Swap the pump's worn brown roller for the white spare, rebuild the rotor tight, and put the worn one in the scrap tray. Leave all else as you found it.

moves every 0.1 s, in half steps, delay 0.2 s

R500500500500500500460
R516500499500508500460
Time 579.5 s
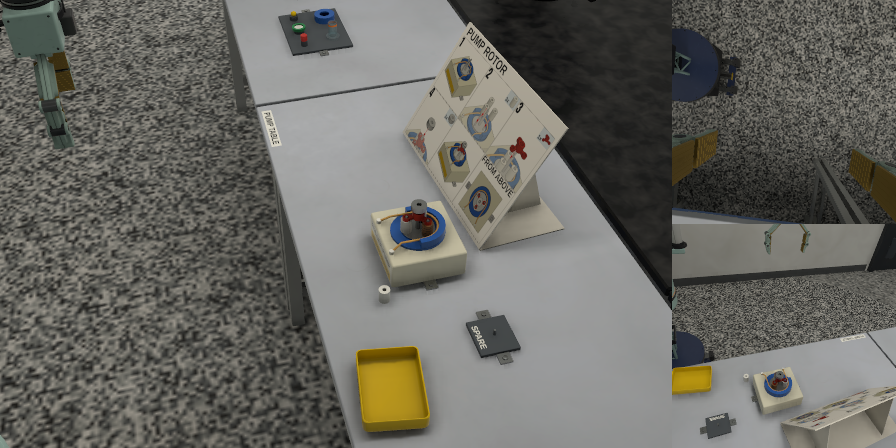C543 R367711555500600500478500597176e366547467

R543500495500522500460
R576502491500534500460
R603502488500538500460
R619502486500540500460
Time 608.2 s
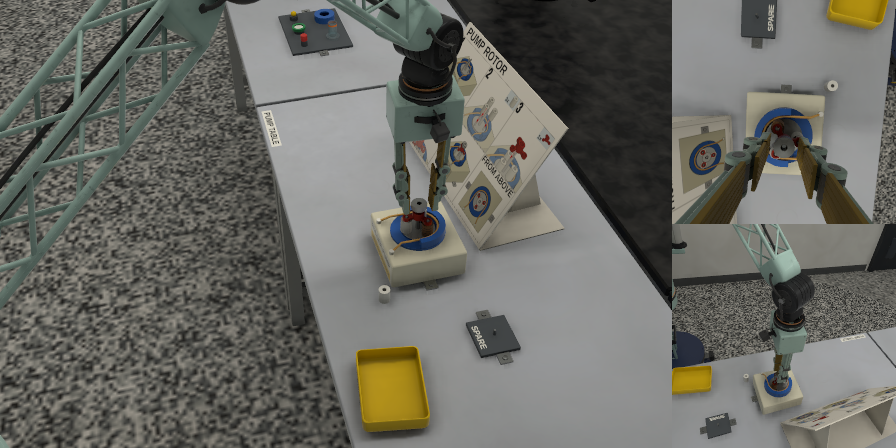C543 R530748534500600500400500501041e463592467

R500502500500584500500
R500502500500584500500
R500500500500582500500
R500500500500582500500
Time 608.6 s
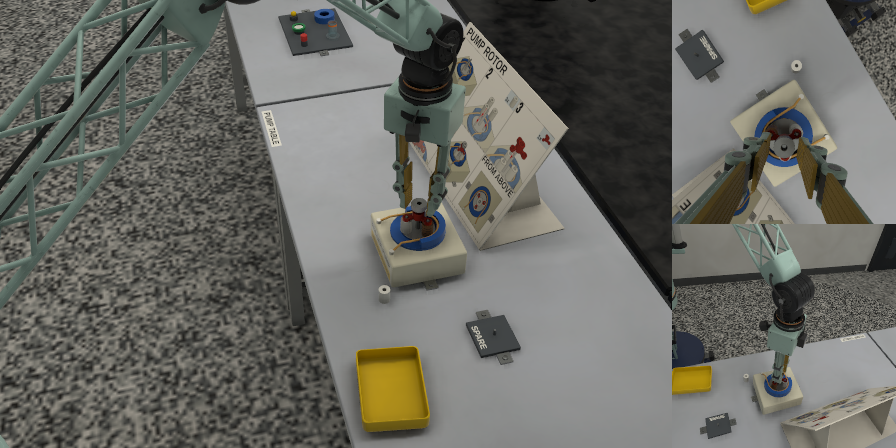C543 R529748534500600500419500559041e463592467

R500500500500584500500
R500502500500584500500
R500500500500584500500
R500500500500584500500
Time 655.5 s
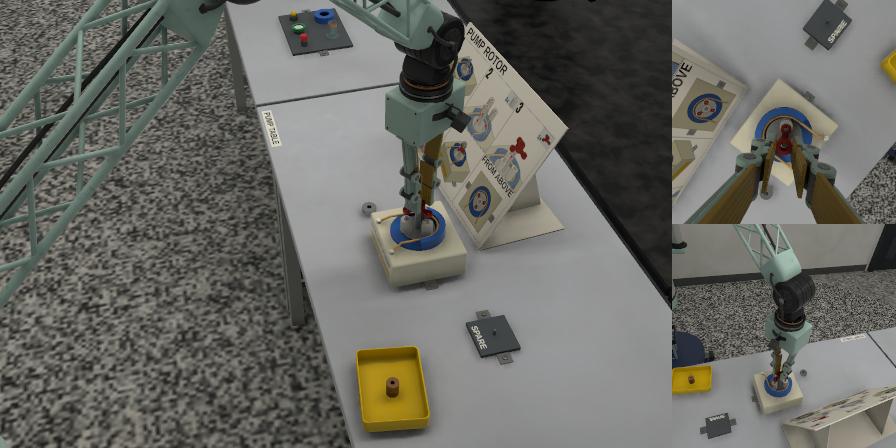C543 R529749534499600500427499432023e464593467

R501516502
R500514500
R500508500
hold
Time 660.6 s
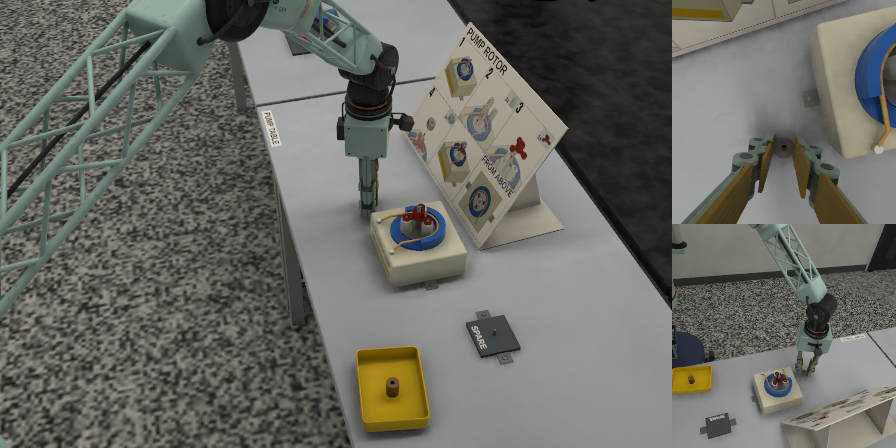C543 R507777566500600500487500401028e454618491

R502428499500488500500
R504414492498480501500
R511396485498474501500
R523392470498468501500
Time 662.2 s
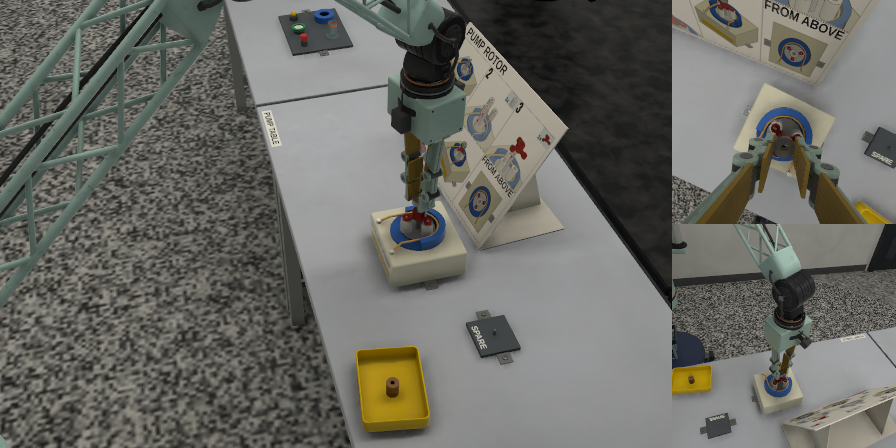C543 R530745534500600500552500415028e463591466

R500500500
hold
R500502500
R498504501
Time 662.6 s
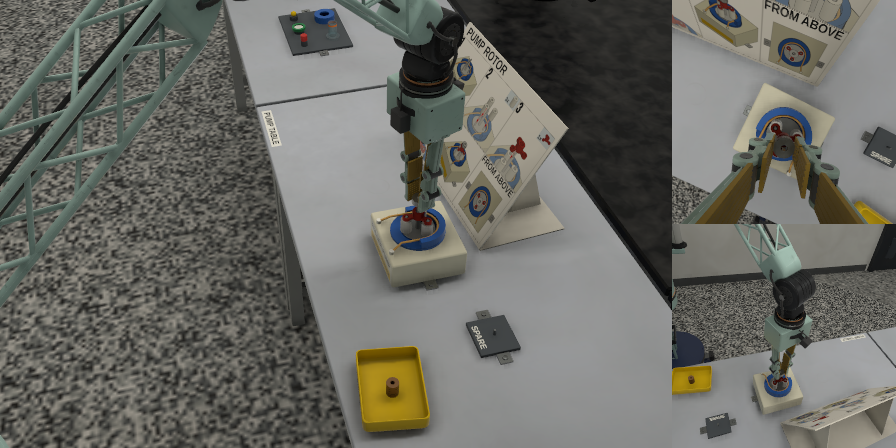C543 R530745534500600500553500415028e463591466

R498508501
R500510500
R500512500
R500514500
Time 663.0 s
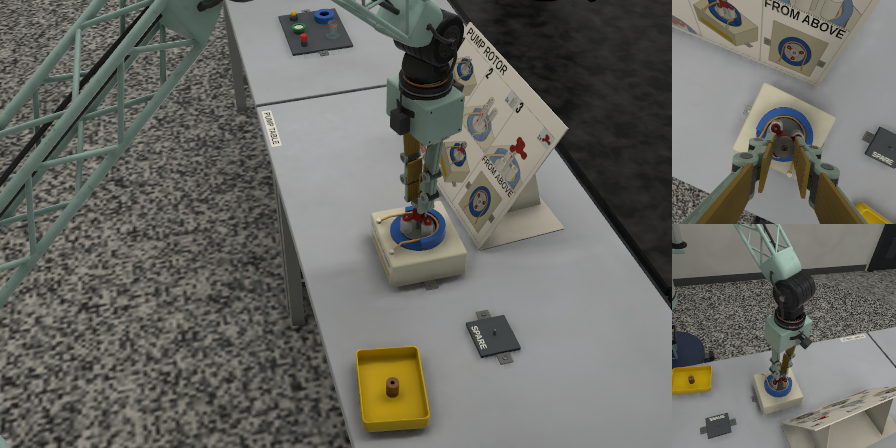C543 R529747534500600500552500415028e463591467

R500512500
hold
hold
R500506500500534500500
R500506500500568500500
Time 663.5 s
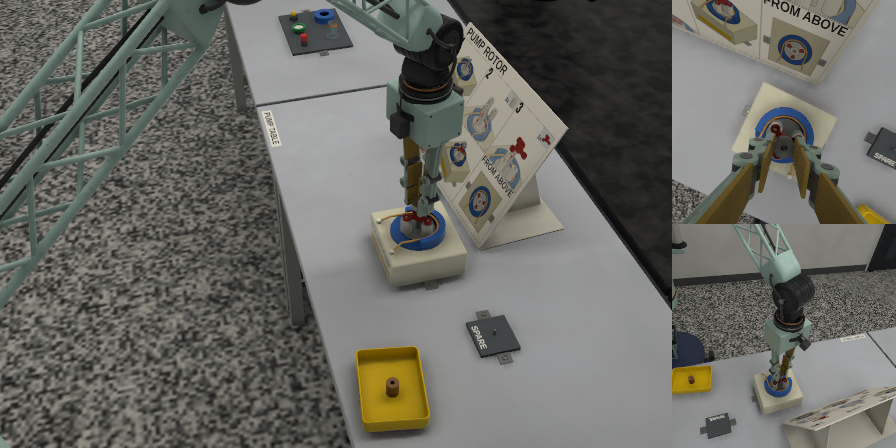C543 R529748534500600500552500415028e464592467

R500506500500584500500
R500506500500584500500
R500506500500584500500
R500506500500584500500
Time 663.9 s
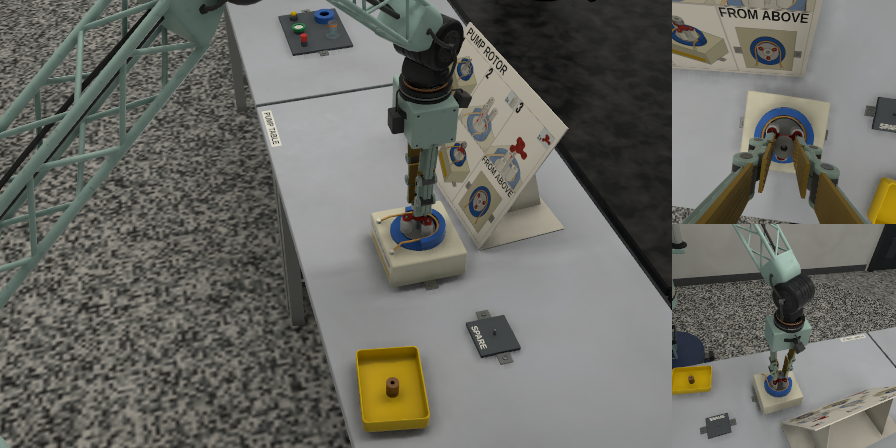C543 R529748534500600500516500401028e464592467

R500506500500584500500
R500506500500586500500
R500506500500586500500
R500506500500584500500
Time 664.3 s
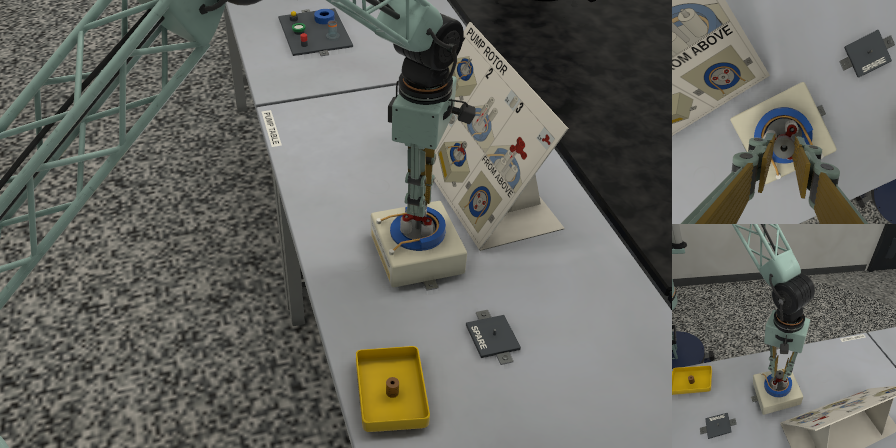C543 R529748534500600500457500410028e464592467

R500506500500584500500
R500506500500584500500
R500506500500584500500
R500506500500586500500
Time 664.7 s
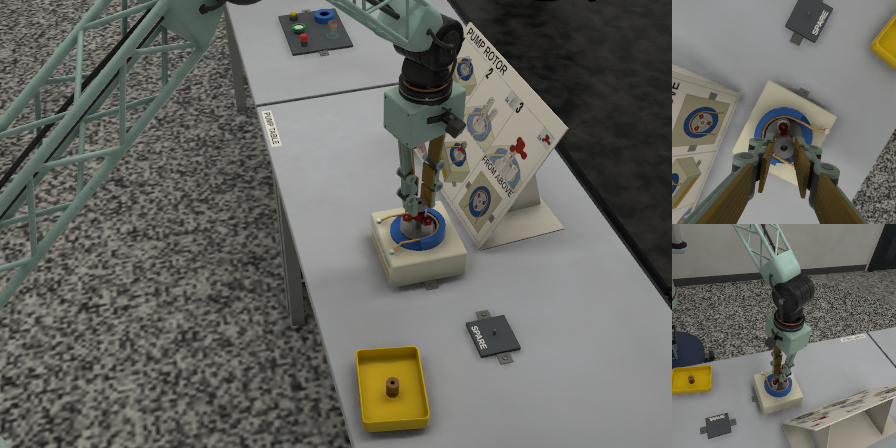C543 R529748534500600500412500452028e464592467

R502506499500586500500
R502506499500584500500
R500506500500584500500
R500506500500584500500
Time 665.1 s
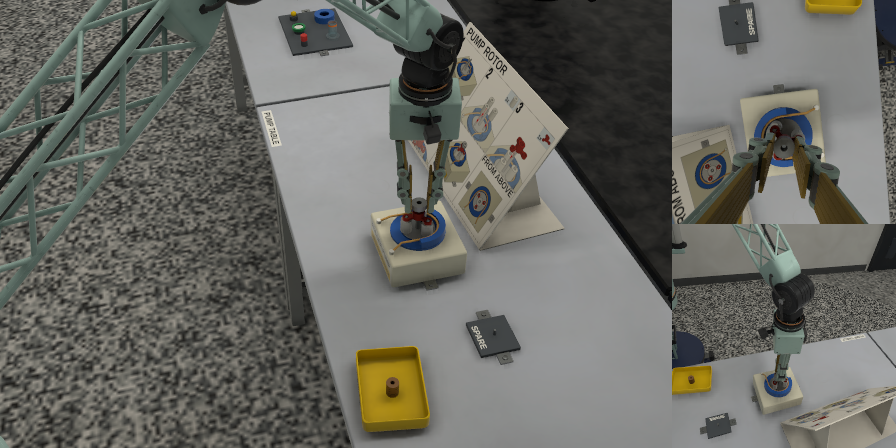C543 R529748534500600500401500511028e464592467

R500506500500584500500
R502506499500584500500
R502506499500586500500
R502504499500586500500
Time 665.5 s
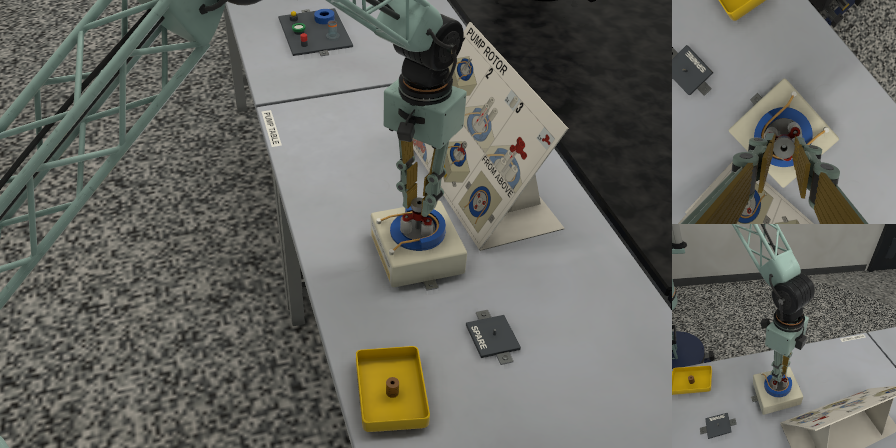C543 R529748534500600500430500572028e464592467

R500504500500584500500
R500504500500584500500
R500504500500584500500
R502504499500584500500
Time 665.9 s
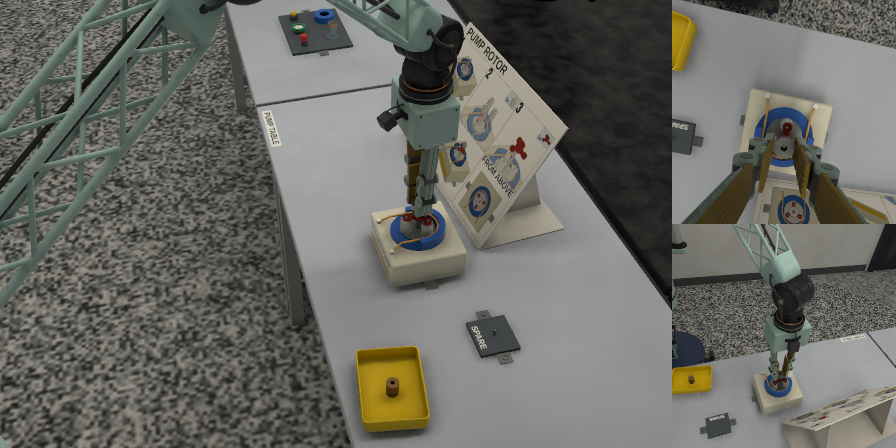C543 R529748534500600500485500599028e464592467

R502504499500586500500
R502504499500586500500
R500504500500584500500
R500504500500584500500
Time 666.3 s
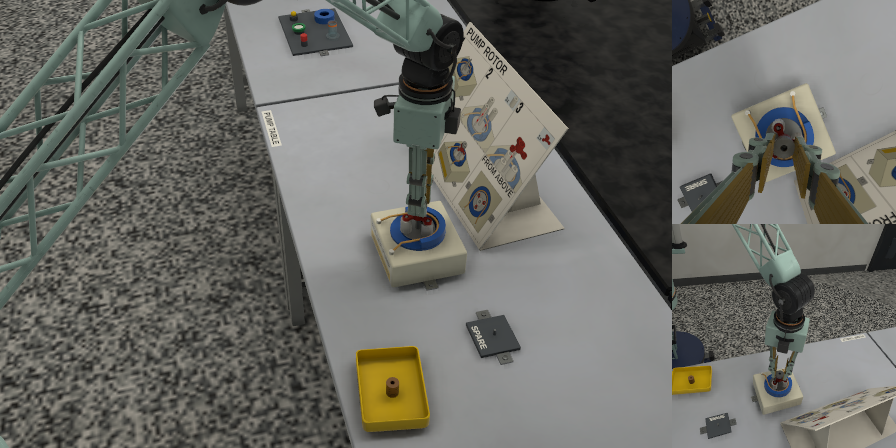C543 R529748534500600500538500593028e464592467

R500502500500584500500
R500502500500584500500
R500502500500584500500
R500502500500574500500
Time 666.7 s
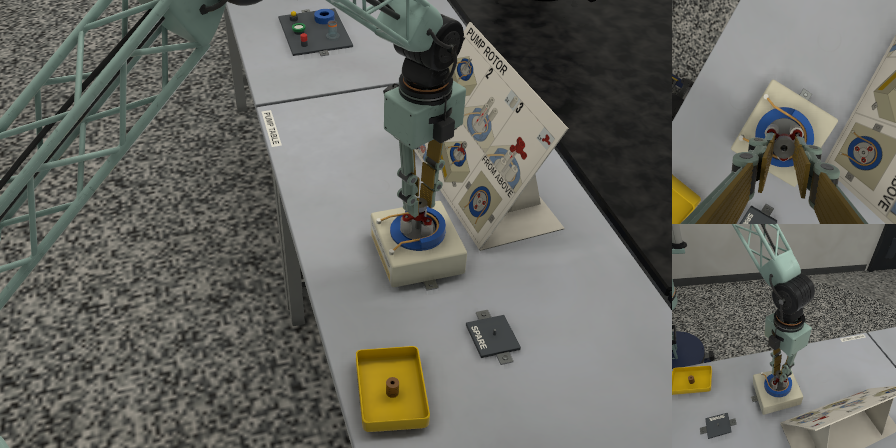C543 R529748534500600500584500554028e464592467

R500502500500544500500
hold
hold
R500502500500500500512
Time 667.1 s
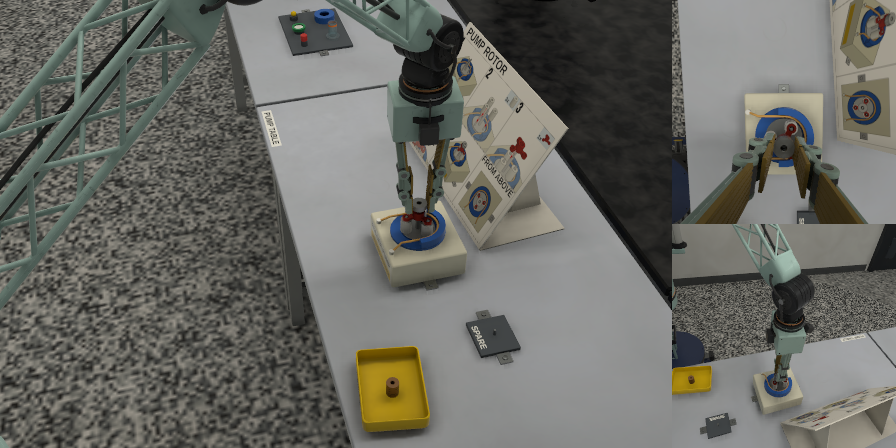C543 R529748534500600500600500506028e464592467

hold
hold
hold
R500500500500498500500
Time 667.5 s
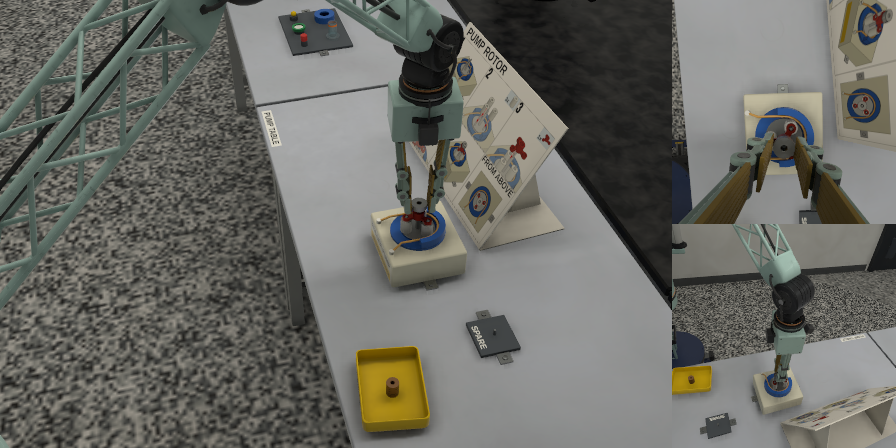C543 R529748534500600500600500506039e464592467

R500500500500474500500
R500500500500442500500
R500500500500424500500
R500500500500418500500
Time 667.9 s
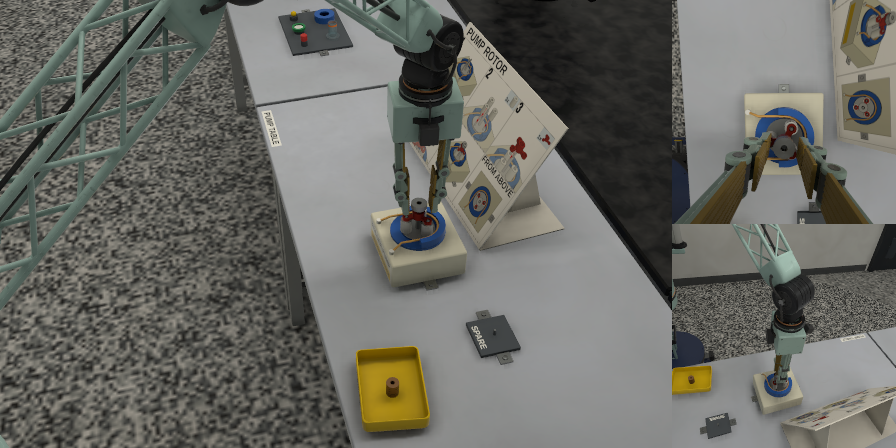C543 R529749534500600500598500519041e464592467

R500500500500416500500
R500500500500416500500
R500500500500418500500
R500500500500418500500
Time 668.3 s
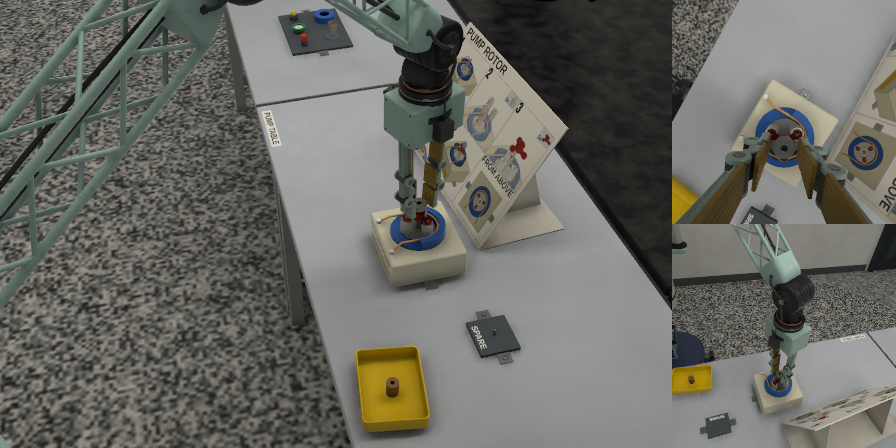C543 R529748534500600500575500566041e464592467

R500500500500418500500
R500500500500418500500
R500500500500418500500
R500500500500418500500
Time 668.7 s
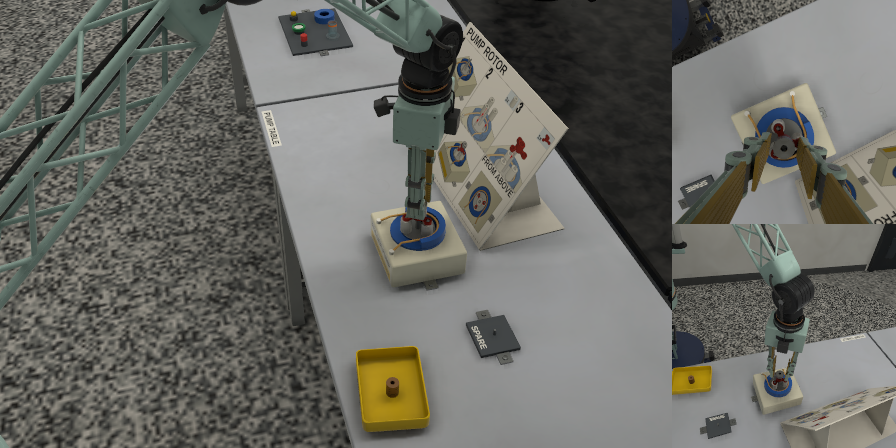C543 R529748534500600500517500599041e464592467

R500500500500418500500
R500500500500418500500
R500500500500418500500
R502500499500418500500
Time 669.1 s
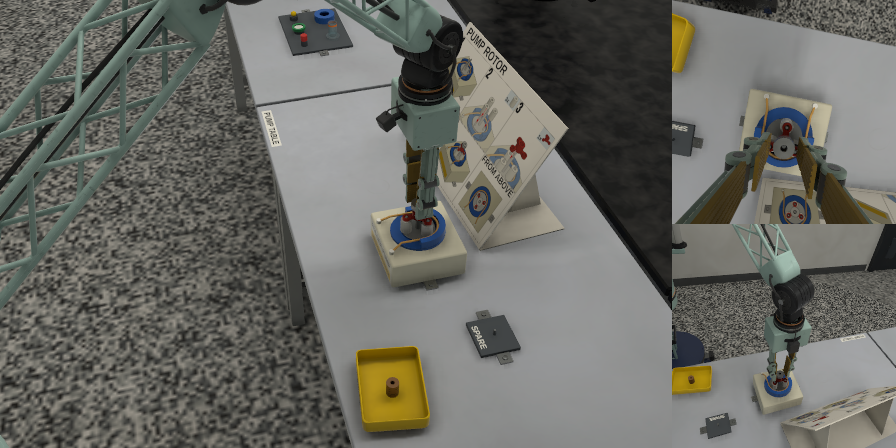C543 R529748534500600500465500594041e464592467

R500500500500416500500
R500500500500418500500
R500498500500418500500
R500500500500418500500
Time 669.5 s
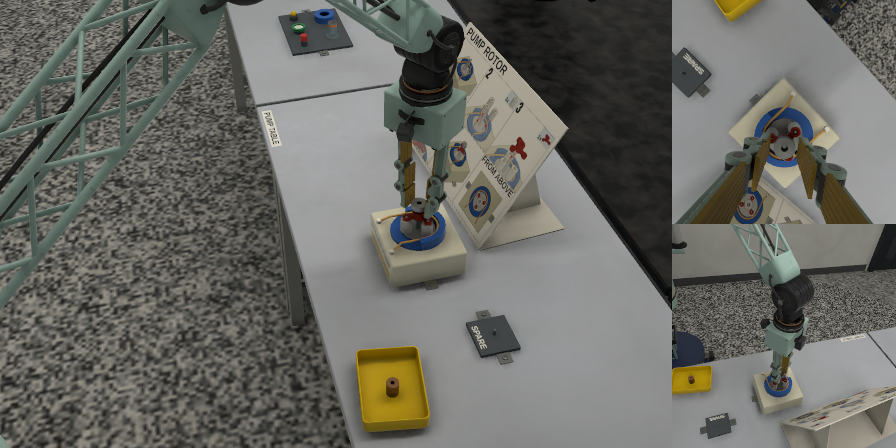C543 R530748534500600500417500556041e464592467

R500500500500418500500
R500500500500418500500
R500500500500418500500
R500500500500416500500
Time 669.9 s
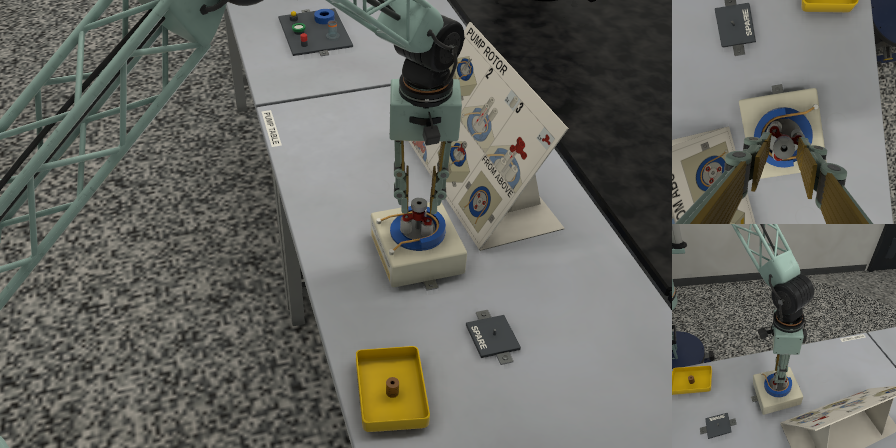C543 R529748534500600500400500499041e464592467

R500500500500416500500
R500500500500418500500
R500500500500418500500
R500500500500418500500
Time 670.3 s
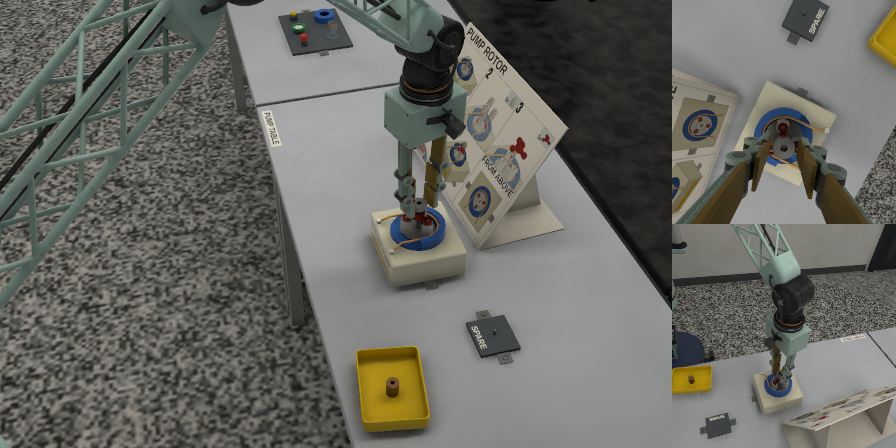C543 R530748534500600500419500441041e464592467

R500500500500418500500
R500498500502418499500
R500500500502418499500
R500500500500418500500
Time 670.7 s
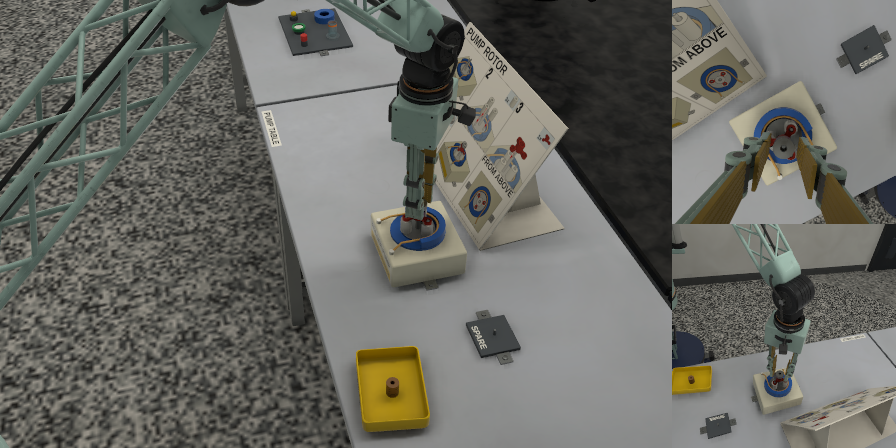C543 R529748534500600500467500406041e464593467

R500500500500418500500
R500500500500422500500
R500498500500448500500
R500502500500480500500
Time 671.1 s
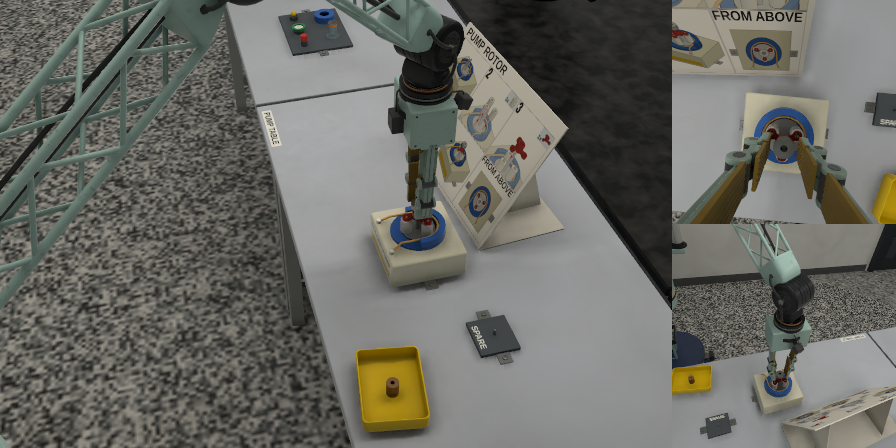C543 R530748534500600500526500404041e464592467

R500502500
hold
R500500500500500500460
R500500500
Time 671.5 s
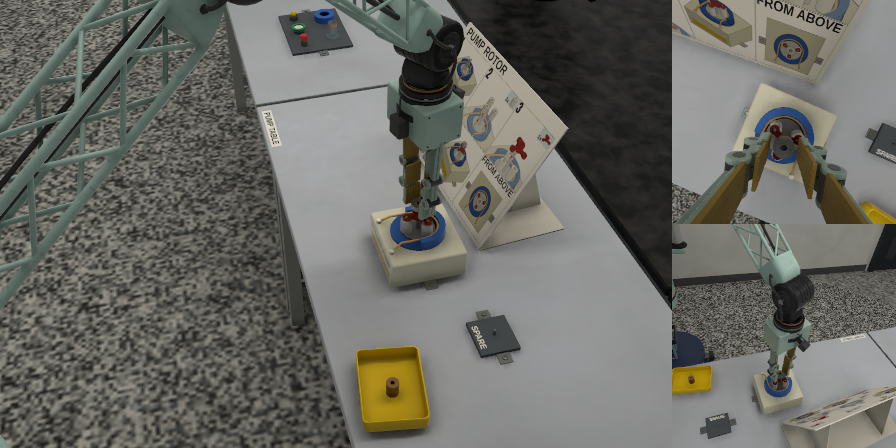C543 R530748534500600500548500412041e464592467

hold
hold
hold
hold
R500500500500504500500
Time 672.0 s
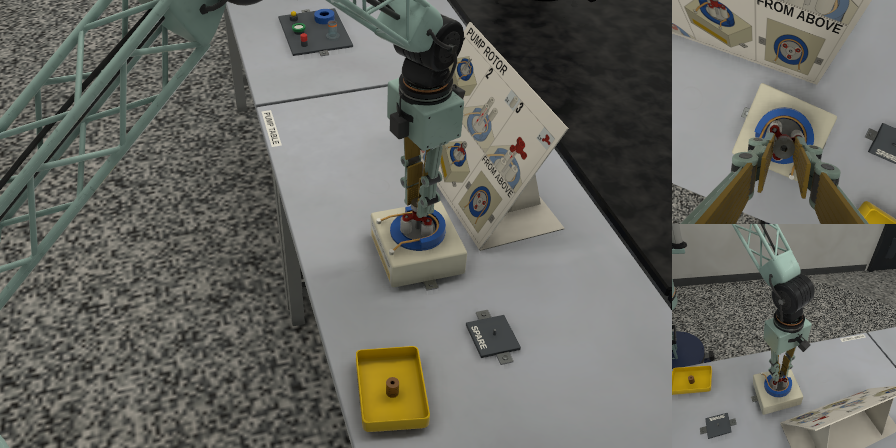C543 R530748534500600500548500413029e464592467

R500500500500532500500
R500500500500564500500
R500500500500580500500
R500500500500582500500
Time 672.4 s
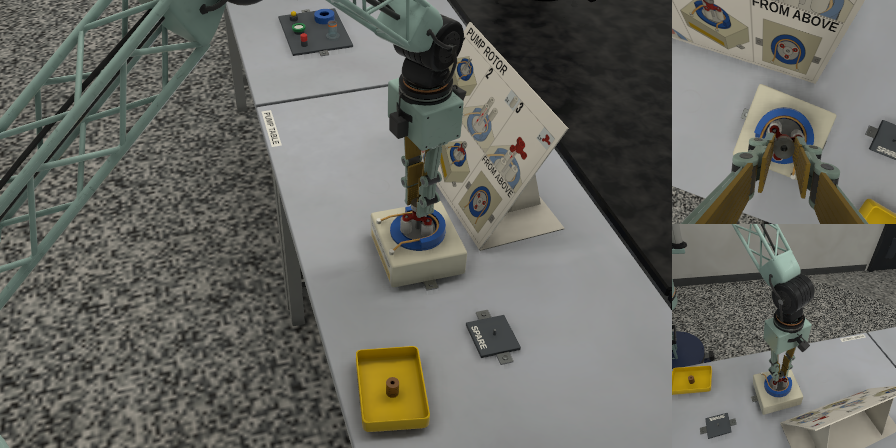C543 R530748534500600500540500409029e464592467

R500500500500584500500
R500500500500584500500
R500500500500584500500
R500500500500584500500
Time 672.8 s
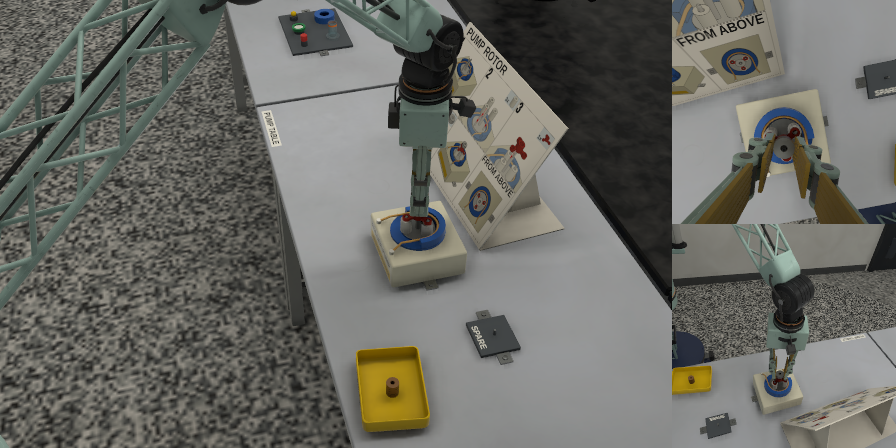C543 R530748534500600500474500404029e464592467

R500500500500584500500
R500500500500582500500
R500500500500582500500
R500500500500584500500
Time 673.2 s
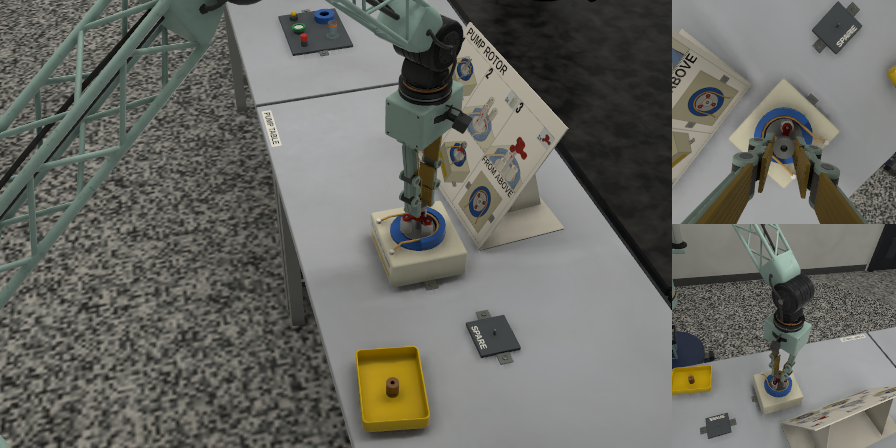C543 R529748534500600500428500431029e464592467

R500500500500584500500
R500500500500584500500
R500498500500582500500
R500498500500584500500
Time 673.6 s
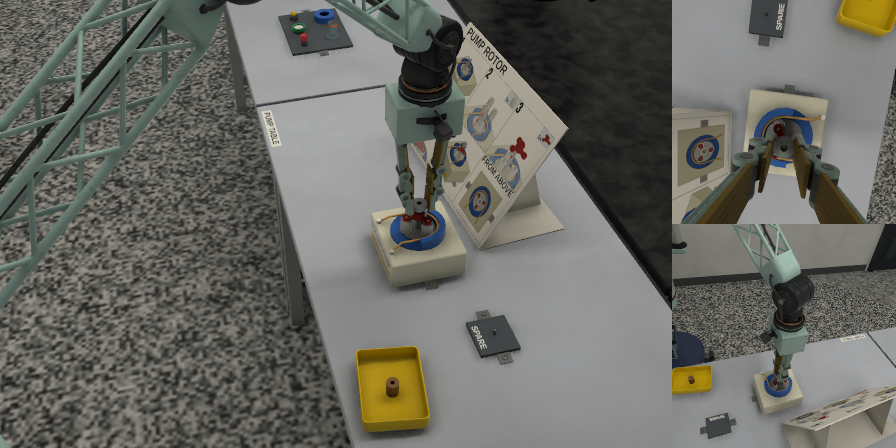C543 R529748534500600500400500492029e464592467

R500498500500584500500
R500498500500582500500
R500498500500582500500
R500498500500584500500
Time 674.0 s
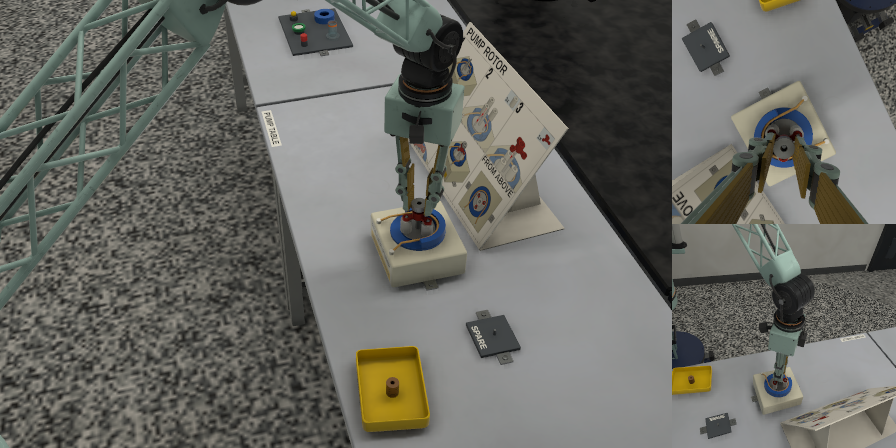C543 R529748534500600500411500545029e464592467

R500498500500584500500
R500498500500584500500
R500498500500584500500
R500498500500584500500
